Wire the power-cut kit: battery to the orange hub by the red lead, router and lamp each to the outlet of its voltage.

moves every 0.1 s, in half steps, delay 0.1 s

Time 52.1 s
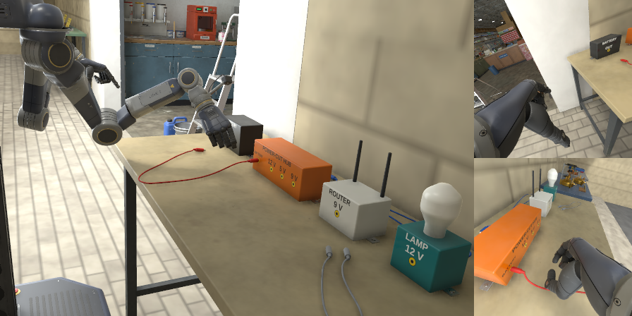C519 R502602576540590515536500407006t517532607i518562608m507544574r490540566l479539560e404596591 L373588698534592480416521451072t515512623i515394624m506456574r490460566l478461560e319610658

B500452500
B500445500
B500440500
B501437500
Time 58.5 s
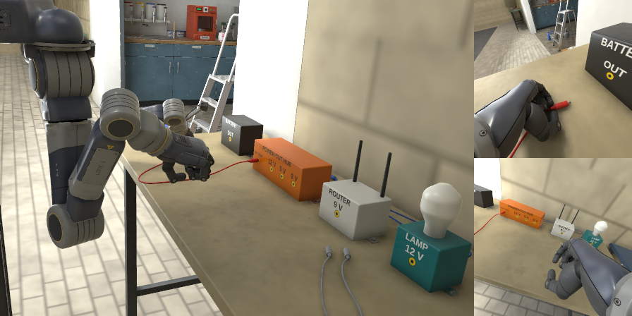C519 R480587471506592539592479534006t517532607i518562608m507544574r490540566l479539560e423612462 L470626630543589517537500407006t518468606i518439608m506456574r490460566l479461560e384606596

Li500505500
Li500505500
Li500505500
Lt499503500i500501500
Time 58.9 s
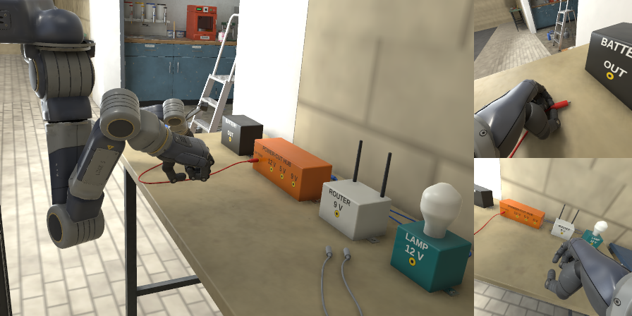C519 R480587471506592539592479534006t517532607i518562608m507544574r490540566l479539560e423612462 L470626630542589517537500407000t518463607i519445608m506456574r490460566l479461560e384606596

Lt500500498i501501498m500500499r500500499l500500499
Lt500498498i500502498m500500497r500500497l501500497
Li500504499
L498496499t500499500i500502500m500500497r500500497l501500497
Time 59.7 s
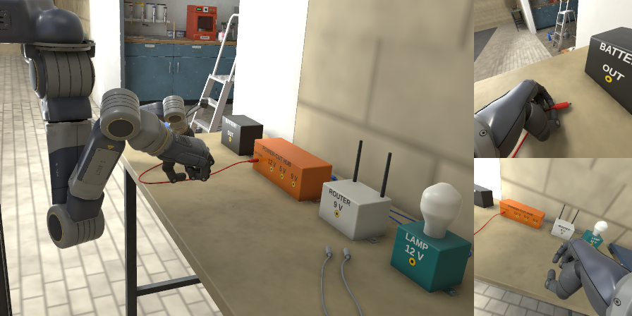C519 R480587471506592539592479534006t517532607i518562608m507544574r490540566l479539560e423612462 L470624631542589517537500407000t518464606i519447607m506456569r490460561l479460555e385606597

L498450499
L497462501
L498476499
L500488500
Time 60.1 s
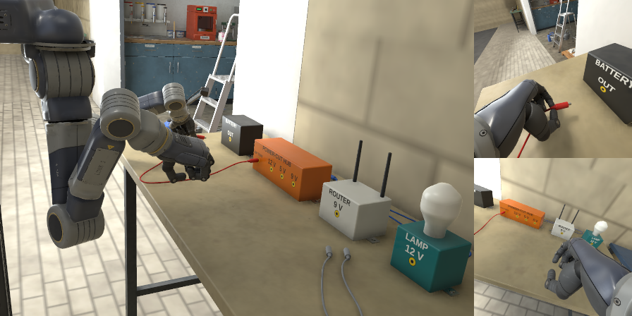C519 R480587471506592539592479534006t517532607i518562608m507544574r490540566l479539560e423612462 L470614630542589517537500407000t518464606i519447607m507456568r490459560l479460555e388603601

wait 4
L497500501
hold
L497500501
hold
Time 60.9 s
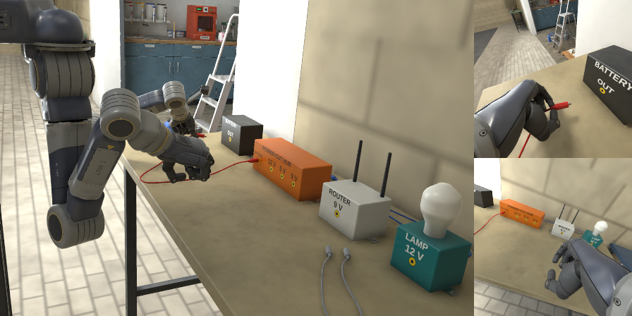C519 R480587471506592539592479534006t517532607i518562608m507544574r490540566l479539560e423612462 L470613631542589517537500407000t518464606i519447607m507456568r490459560l479460555e389603601

hold
L509500505502496492500
L523502512508492484500
L543516519512488477500
L557526525512488472500
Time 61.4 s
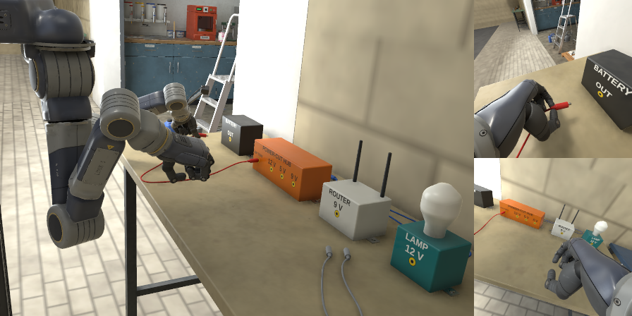C519 R480587471506592539592479534006t517532607i518562608m507544574r490540566l479539560e423612462 L472613632546587519539500408000t518464606i519447607m507456568r490459560l479460555e389603601

L553524525509492482500t500497499m500500499
L538514518i501503499r499499499l500500499
L523506509t500496498i501504498m500500498r499499498
L511502504499500497500t500497499m500499498l500499498
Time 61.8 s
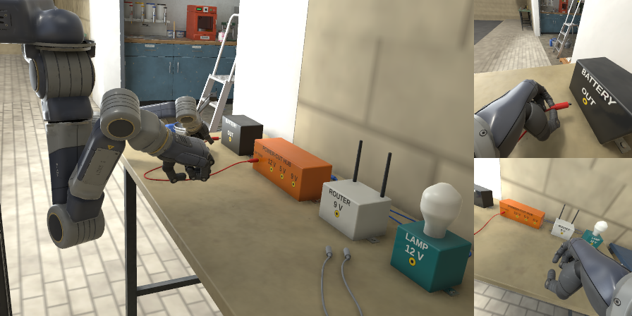C519 R480587471506592539592479534006t517532607i518562608m507544574r490540566l479539560e423612462 L484618637556578529546500411000t518464606i519447608m507456568r490459560l479460554e394602601

Li500502499m500500499l500499499e500496507
Lt500498499
L497500501m500500501r500500501l501501501
Lm500500501
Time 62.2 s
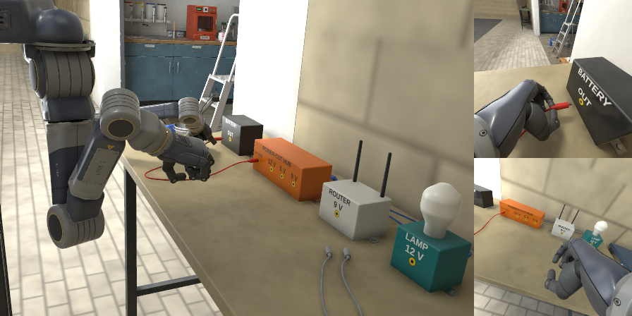C519 R480587471506592539592479534006t517532607i518562608m507544574r490540566l479539560e423612462 L486618638557577529546500411000t517464606i519447608m507456566r490458559l478459553e395601602

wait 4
L498498499
hold
L503500502
L509502505500498500500
L510504506500496500500
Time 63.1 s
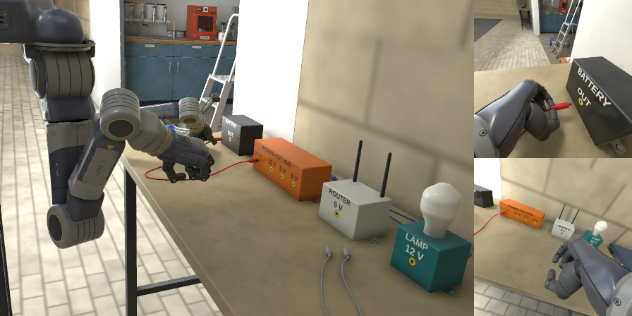C519 R480587471506592539592479534006t517532607i518562608m507544574r490540566l479539560e423612462 L486618638557577529546499411000t517464606i519447608m507456567r490458560l479460554e395600602

L510504506
L514502508500498500500
L515500509500498500500
L512500507
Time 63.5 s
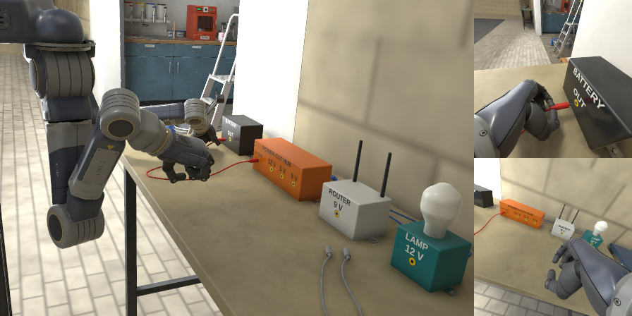C519 R480587471506592539592479534006t517532607i518562608m507544574r490540566l479539560e423612462 L490619640556577530548500412000t517464606i519447608m507456567r490458560l479460554e398599603

L509500505
L506498501
L506498501
L505500503
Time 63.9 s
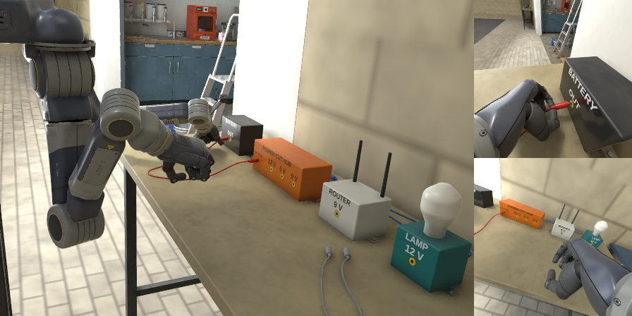C519 R480587471506592539592479534006t517532607i518562608m507544574r490540566l479539560e423612462 L492619641556577530548500412000t517463606i519447608m507456567r490458560l479460554e401597603

L505498503
L507498504t501497499i501503499
L510498503m500500499r500500499
L510498503t501497499i501504498l500499499
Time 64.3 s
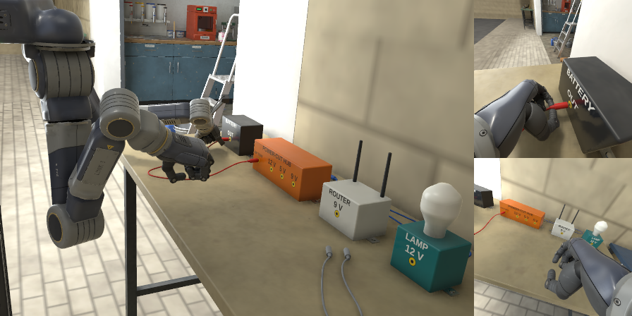C519 R480587471506592539592479534006t517532607i518562608m507544574r490540566l479539560e423612462 L493620642555578530548500413000t517462605i519447607m507456567r490458560l479460554e402597604

L512496503t501496499m500499498r500499498l500499498
L514496504i500505498m500499498r500499498
L514496504m500499498r500499498
L517496503t502496499m500500498l500499499
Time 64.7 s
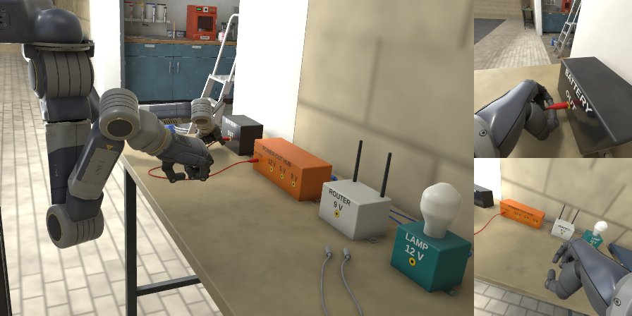C519 R480587471507592539592479534006t517532607i518562608m507544574r490540566l479539560e423612462 L494619643555578530549499413000t516461605i519448606m507455564r490457557l478459552e403596604

L519496504
hold
hold
hold
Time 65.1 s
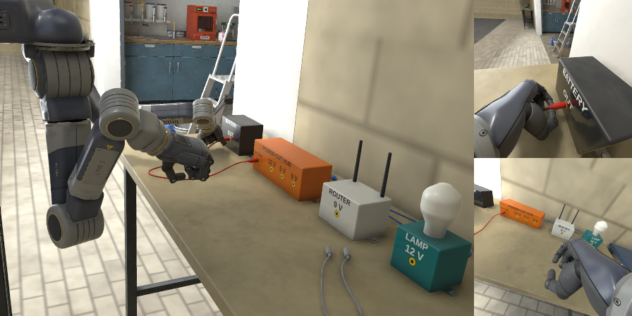C519 R480587471507592539592479534006t517532607i518562608m507544574r490540566l479539560e423612462 L495620643555578530549499413000t516461604i519447607m507455563r490457557l478458551e404595604

hold
L505496503
L502498501
L497498501i501506496r500500499
L496496500
L497496498
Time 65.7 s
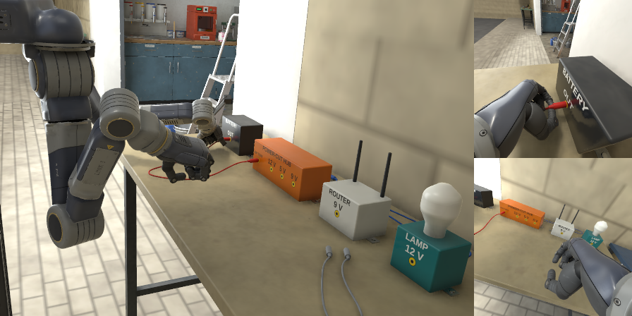C519 R480587471507592539592479534006t517532607i518562608m507544574r490540566l479539560e423612462 L495620643556577530548499412000t516460604i519448608m507455563r490457557l478458551e403596604

hold
L498496499
hold
L500496500
L503496502
L507496504
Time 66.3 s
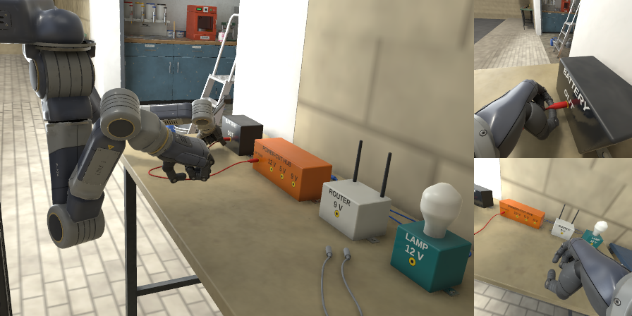C519 R480587471506592539592479534006t517532607i518562608m507544574r490540566l479539560e423612462 L495620642556578530548500412000t517460605i519448607m507455563r490457556l478458551e403596603

L509496505
L509496505
L503494502
L497494498t502496499i501505498
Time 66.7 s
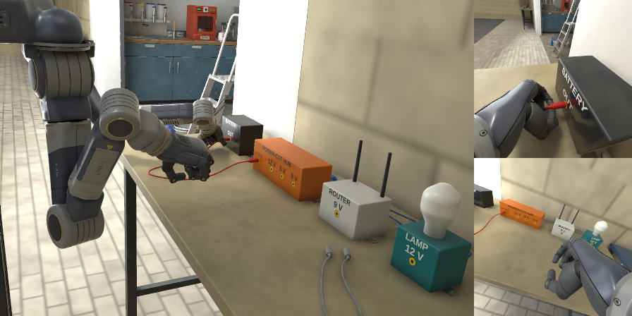C519 R480587471506592539592479534006t517532607i518562608m507544574r490540566l479539560e423612462 L495620643556578530548499412000t516460605i519449607m507455563r490457556l478458551e404595604

Lt502499500i500501499m500500502r500501502l501501501
Lt502504501i500495500m500500504r500501504l501501503
Lt502507502i499490500m500502508r500502508l501502507
Lt502507502i499491500m500501509
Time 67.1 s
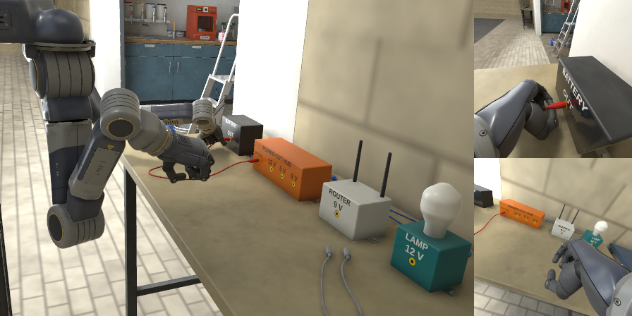C519 R480587471506592539592479534006t517532607i518562608m507544574r490540566l479539560e423612462 L495620643556577530548500412000t516463606i519445607m507456566r490458559l479459553e403596603

Lt501505501i499494501m499500508r500501505l500501504
Lt500502500i499498501m499499504
Lt500500499l500500501
L496498500r500500501l500500501
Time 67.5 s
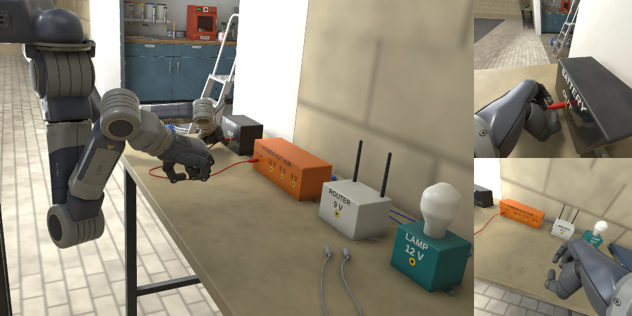C519 R480587471506592539592479534006t517532607i518562608m507544574r490540566l479539560e423612462 L495619643556577530548500412007t518468607i518438608m506456574r490460565l479461559e404595604

L489484496
L478470489e489502507
L464456483
L454450479
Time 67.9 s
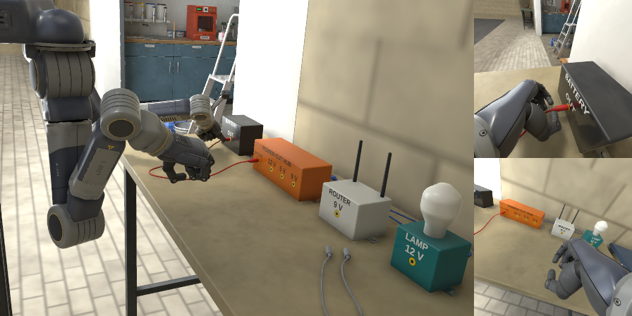C519 R480587471506592539592479534006t517532607i518562608m507544574r490540566l479539560e423612462 L493616642556577530548500412006t518468606i518437608m506456574r490460566l478461559e402596604

L454458479
L460468481
L466474482
L471478487
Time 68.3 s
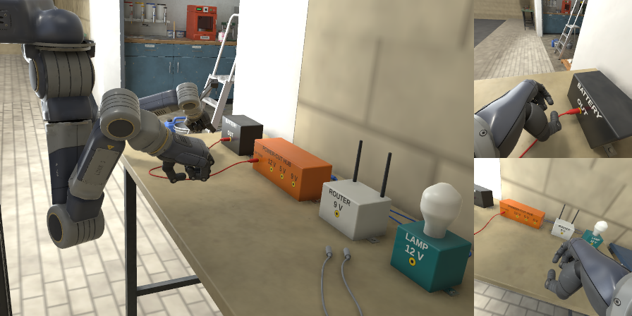C519 R480587471506592539592479534006t517532607i518562608m507544574r490540566l479539560e423612462 L484607637556577530548499412006t518468606i518437608m506456574r490460566l478461559e397599604

L481488493
hold
L498500499
hold
L500500500
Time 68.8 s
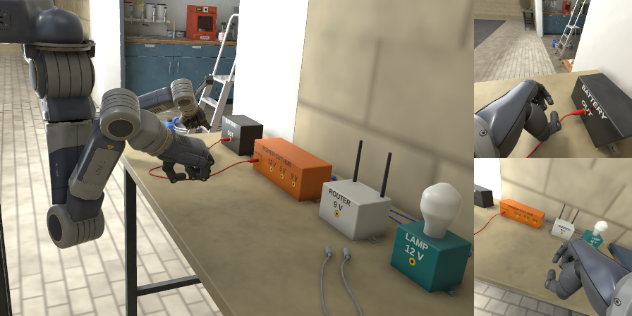C519 R480587471506592539592479534006t517532607i518562608m507544574r490540566l479539560e423612462 L480604635556577530548500412006t518468606i518437608m506456574r490460566l478461559e395600603

L509502505499500502500
L522504511498500503500
L533508515498502508500e529478518
L536514517495504513500e534472521
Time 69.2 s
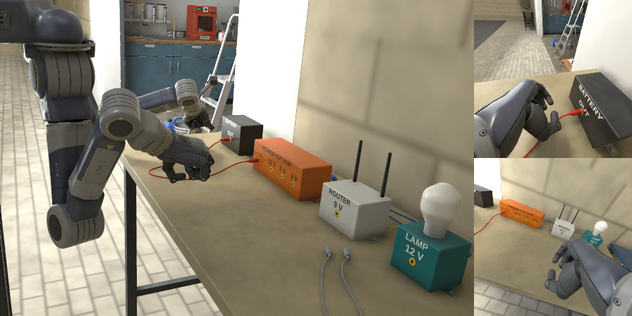C519 R480587471506592539592479534006t517532607i518562608m507544574r490540566l479539560e423612462 L483605637554579529548500412006t518468606i518437608m506456574r490460566l478461559e398598604

L536516517492506516500
L533518515490506517500
L525526513491504515500
L519532511495504513500
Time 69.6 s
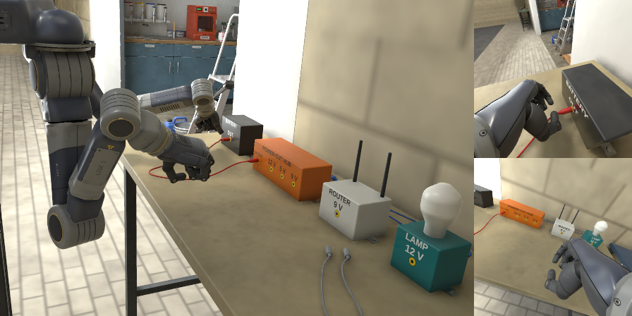C519 R480587471506592539592479534006t517532607i518562608m507544574r490540566l479539560e423612462 L491609641544587522545500411006t518468606i518437608m506456574r490460566l478461559e406592607

L510532506
L503528502
L498522499
L498512499
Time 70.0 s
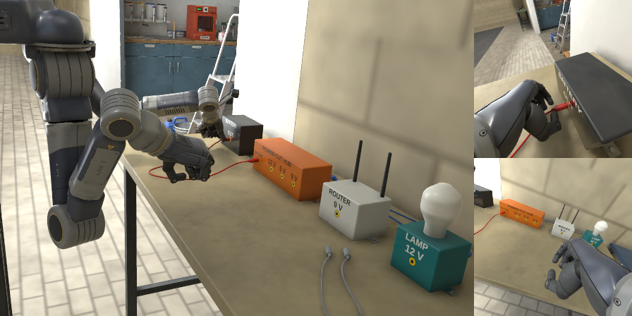C519 R480587471506592539592479534006t517532607i518562608m507544574r490540566l479539560e423612462 L493617642541589520543501410006t518468606i518437608m506456574r490460566l478461559e408591607

L498504499
hold
Lt500496500i501505499
L497500501i501506499
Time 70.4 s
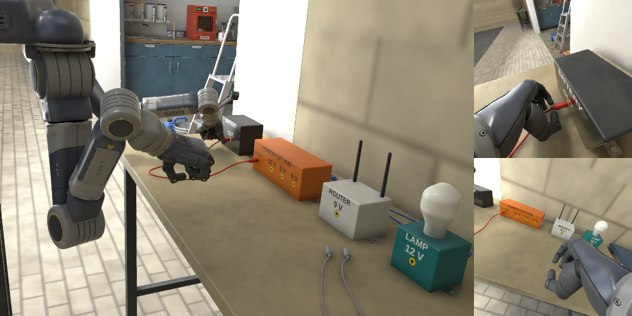C519 R480587471506592539592479534006t517532607i518562608m507544574r490540566l479539560e423612462 L493618642541589520543501410006t518468606i518437608m506456574r490460566l478461559e408591606

hold
Lt500498500i501505500
L498498499t499500500i500505500
Lt500503500i499500500
